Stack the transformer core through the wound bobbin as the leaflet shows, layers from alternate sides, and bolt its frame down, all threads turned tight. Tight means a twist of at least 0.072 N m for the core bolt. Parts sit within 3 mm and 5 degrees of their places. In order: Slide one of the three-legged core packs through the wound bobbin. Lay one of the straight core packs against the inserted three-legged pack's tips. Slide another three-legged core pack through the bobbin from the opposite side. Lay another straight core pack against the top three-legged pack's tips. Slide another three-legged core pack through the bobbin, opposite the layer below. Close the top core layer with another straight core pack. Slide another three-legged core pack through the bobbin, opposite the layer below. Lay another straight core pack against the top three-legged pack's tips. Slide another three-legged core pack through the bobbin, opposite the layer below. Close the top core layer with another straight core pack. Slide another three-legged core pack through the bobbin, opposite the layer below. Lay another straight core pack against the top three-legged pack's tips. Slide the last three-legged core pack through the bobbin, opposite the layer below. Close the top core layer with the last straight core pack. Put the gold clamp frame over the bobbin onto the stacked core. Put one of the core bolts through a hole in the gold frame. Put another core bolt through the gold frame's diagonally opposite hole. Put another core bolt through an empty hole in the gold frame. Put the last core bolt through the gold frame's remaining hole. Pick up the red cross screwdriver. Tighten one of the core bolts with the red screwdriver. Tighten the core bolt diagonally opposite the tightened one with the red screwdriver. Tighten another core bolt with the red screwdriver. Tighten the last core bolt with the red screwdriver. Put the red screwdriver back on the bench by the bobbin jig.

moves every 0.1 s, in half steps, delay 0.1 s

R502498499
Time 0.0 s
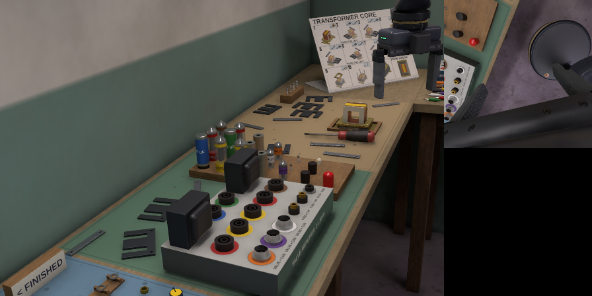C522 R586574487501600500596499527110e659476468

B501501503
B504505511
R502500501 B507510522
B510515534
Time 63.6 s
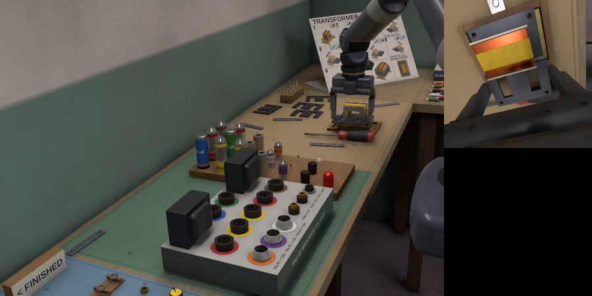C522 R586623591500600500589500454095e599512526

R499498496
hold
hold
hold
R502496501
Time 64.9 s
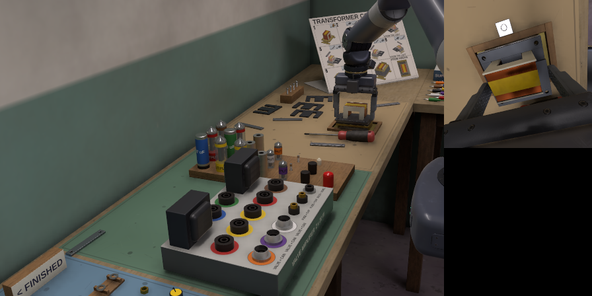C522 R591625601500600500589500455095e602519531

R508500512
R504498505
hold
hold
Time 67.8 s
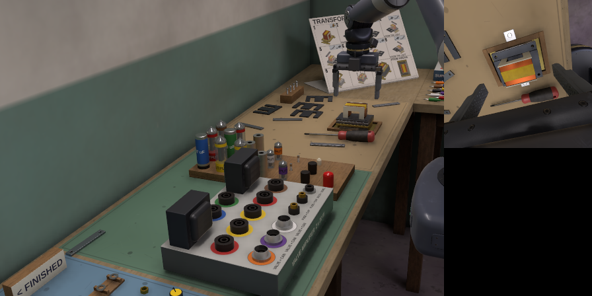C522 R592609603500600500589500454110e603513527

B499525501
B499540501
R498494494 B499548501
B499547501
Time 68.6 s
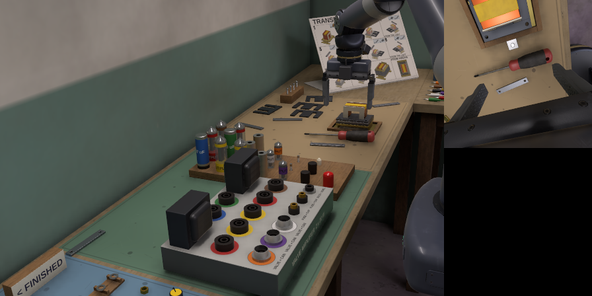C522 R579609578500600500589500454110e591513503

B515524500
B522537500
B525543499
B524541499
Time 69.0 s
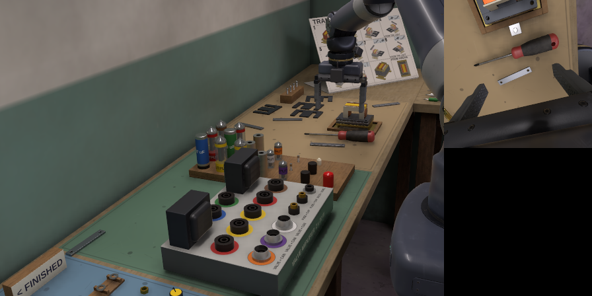C522 R570609573500600500589500454110e582513497

B519533500
B511520500
hold
hold
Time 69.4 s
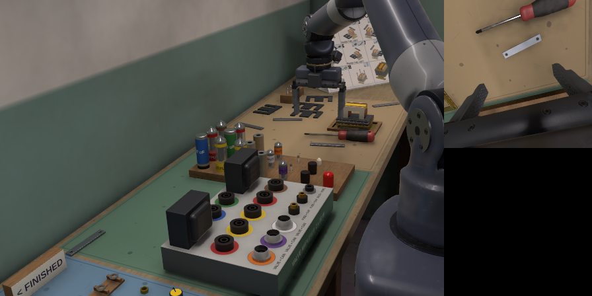C522 R555609564501600500589499454110e568513489

hold
hold
hold
hold
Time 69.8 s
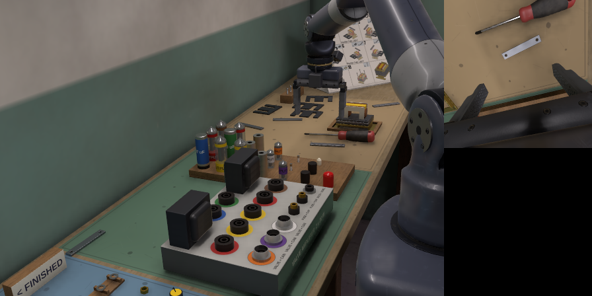C522 R557609564500600500589500454110e568513489

hold
R499486498
R499470496
R491450490500496500500
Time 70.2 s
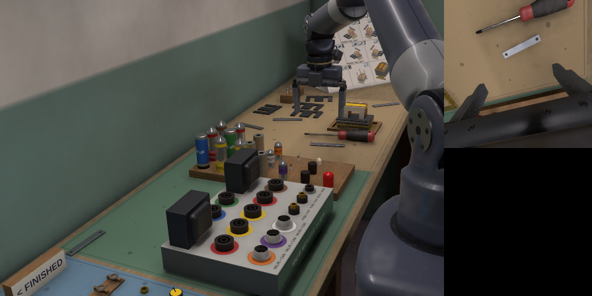C522 R556607564500600500589500454110e568513488

R478436481500492500500
R455442465500486500500
R433460448500480500500
R416482432500472500500
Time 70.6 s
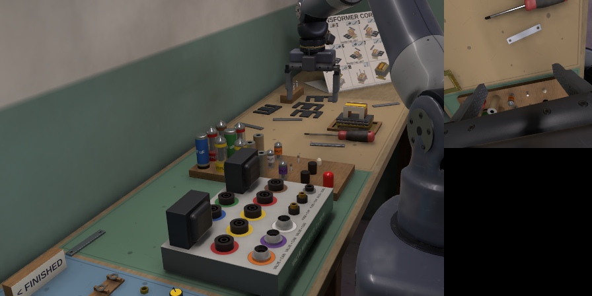C522 R549596559500600500592500461110e566506483

R404494423500468500500
R399500421500468500500
R401500422500468500500
R401502422500468500500
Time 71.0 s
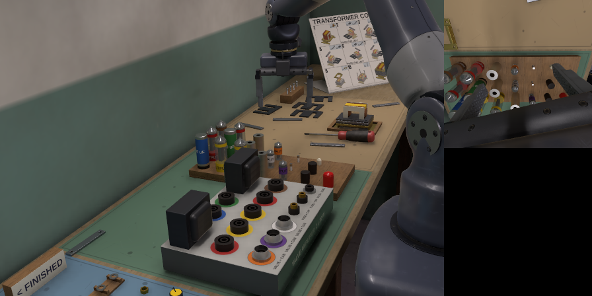C522 R526595540501600500599499487110e555497471

R399502423499468502500
R402502424499468502500
R402500424500468500500
R401500422500468500500
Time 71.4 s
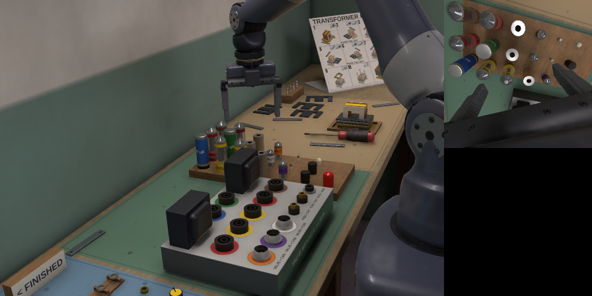C522 R504595523501600500599499511110e546494462

R399500421499466502500
R401502422499466502500
R402502424500468500500
R399502423500468500500
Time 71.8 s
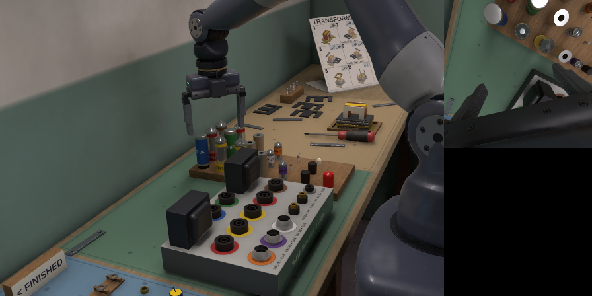C522 R485596508500600500594500533110e539494457

R402500424500468500500
R404500423499468502500
R401500422499468502500
R402502424500468500500
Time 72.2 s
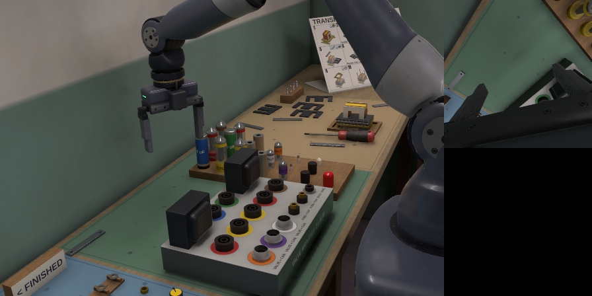C522 R461596489500600500582500557110e525499449

R401502422500468500500
R404500423499468502500
R404502423499468502500
R404510425501468502500
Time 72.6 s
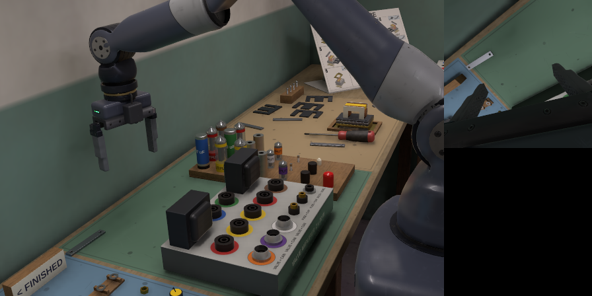C522 R439597472500600500566500576110e512508442

R410524432500470500500
R428552445500476500500
R449578460501484502500
R473586477499490502500
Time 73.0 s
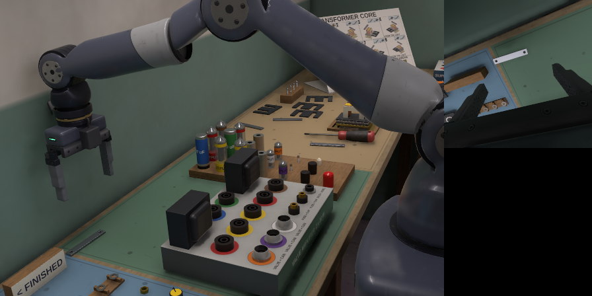C522 R423608459501600500551499586110e500523437

R490580493
R500560500
R502536501
R502514501
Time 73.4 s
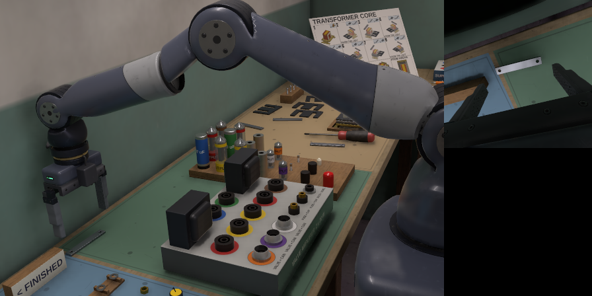C522 R421621458500600500549500587110e497529438

hold
hold
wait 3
R505498503
hold
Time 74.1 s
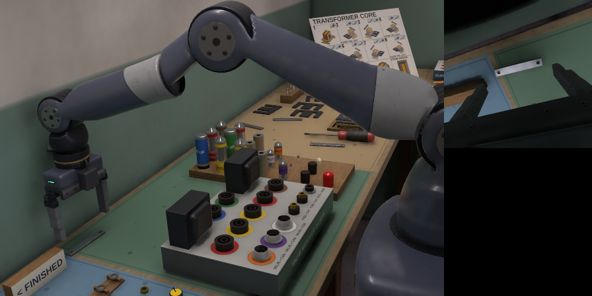C522 R421622458500600500549500587110e497530438

hold
hold
R502508499502500499496
R501518502
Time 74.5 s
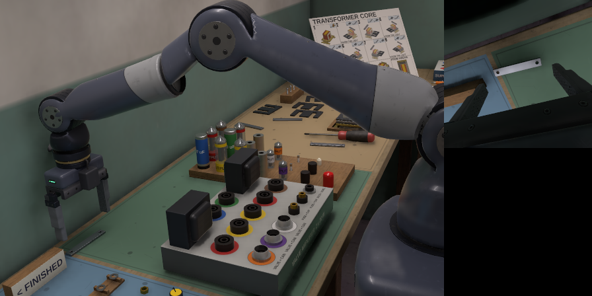C522 R422622458500600500549500587110e497530438

R500534500500502500500
R501542502500504500500
R501538502
R500528500501502502500
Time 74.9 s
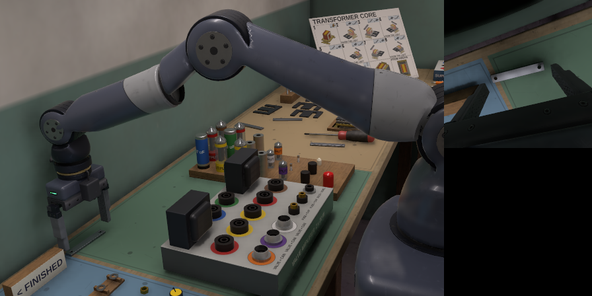C522 R421629459501600500550499586106e495534438

R502516499
R502508499
hold
hold
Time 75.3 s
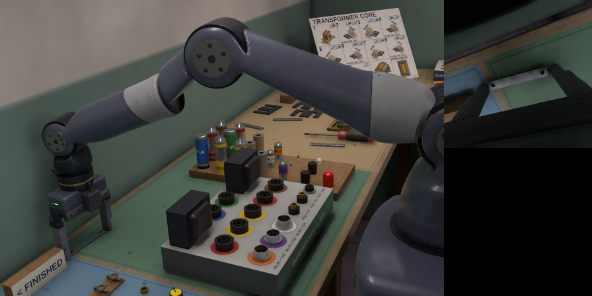C522 R421633459500600501551499586106e495537438

R502500501498500501480
hold
hold
hold
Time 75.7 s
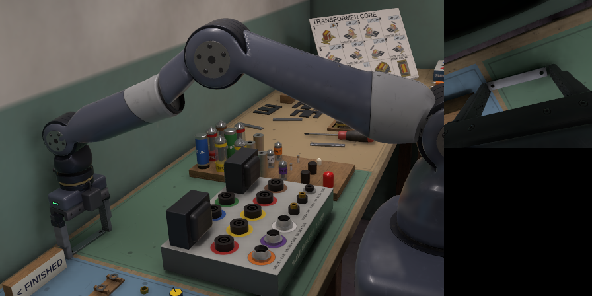C522 R421633459500600500551499586096e495537439

hold
hold
R501488498
R501470498
R506438500
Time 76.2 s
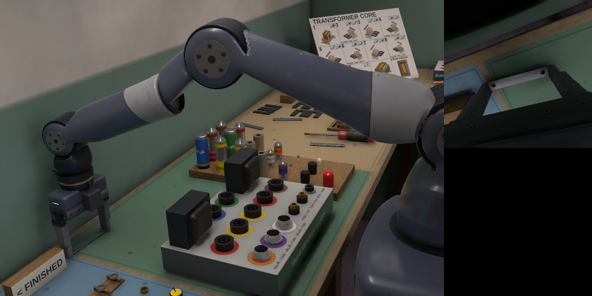C522 R421633459500600500551500586095e495536438

R515412502
R532390503
R547382505
R554392508
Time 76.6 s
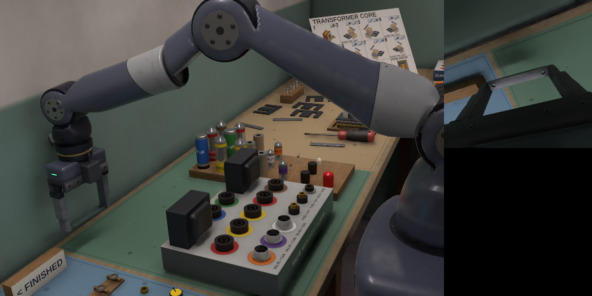C522 R426612459500600500551500586095e503518437

R554414506
R540440503
R526462503
R511484501
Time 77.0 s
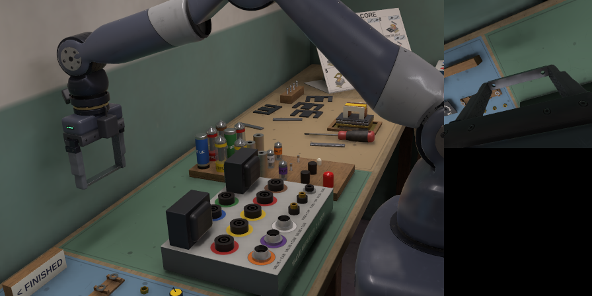C522 R435596460500600500551500586095e511506436

R504494501
hold
hold
B499499500
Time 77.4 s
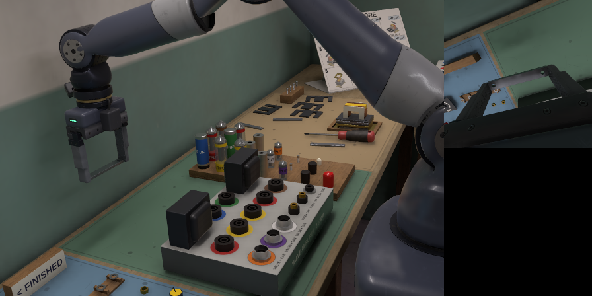C522 R436595460500600500551500586095e512506436

B495492500
B487479500
B479466500
B475459500
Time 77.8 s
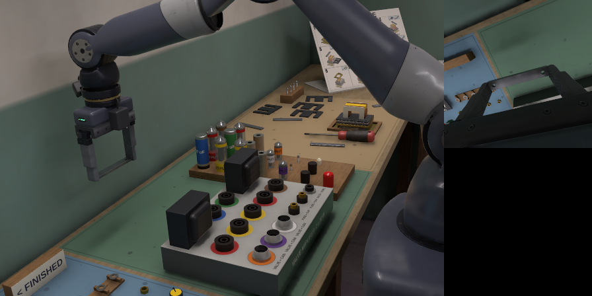C522 R444595465500600500551500586095e520506441

B475458500
B479465500
B486478500
B495490500
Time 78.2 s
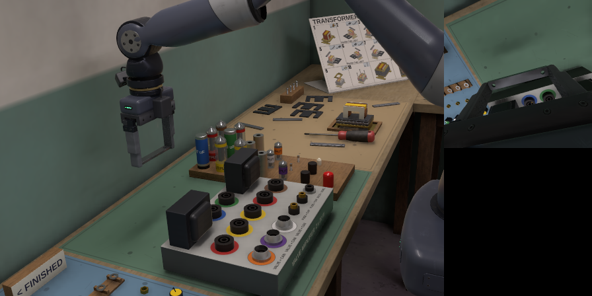C522 R458594474500600500551500586095e533506449

B499489500
B499476500
B497460500
B496449500
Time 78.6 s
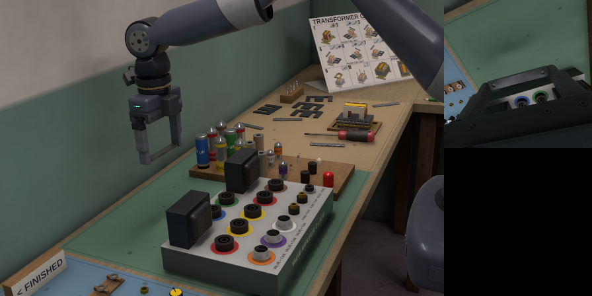C522 R464595482500600500551500586095e540506459

B495445500
B495448500
B496456500
B498468500
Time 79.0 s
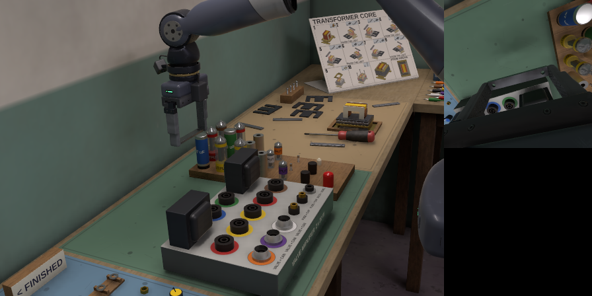C522 R475595500500600500551500586095e550506474

B499483500
B500493500
B502492500
B503483499
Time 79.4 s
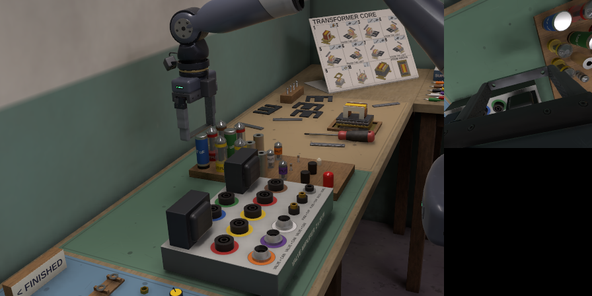C522 R479595506500600500551500586095e555506482

B505472499
B506463500
B507456500
B508450500
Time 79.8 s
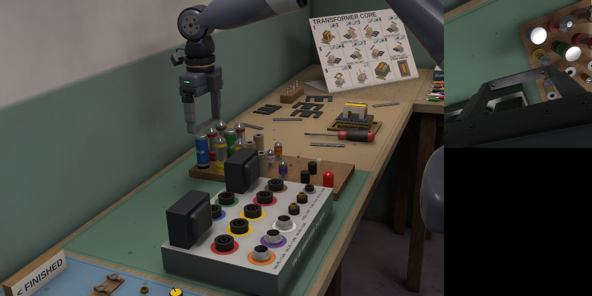C522 R483595519500600500551500586095e558506492

B509444499
B510439499
B511435499
B512432500
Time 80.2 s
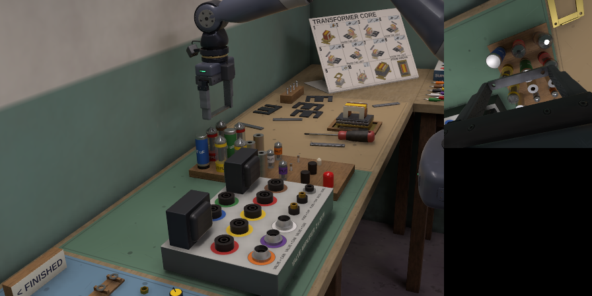C522 R492595547500600500552500586095e568506522

B512432500
B511432500
B511434499
B511435499
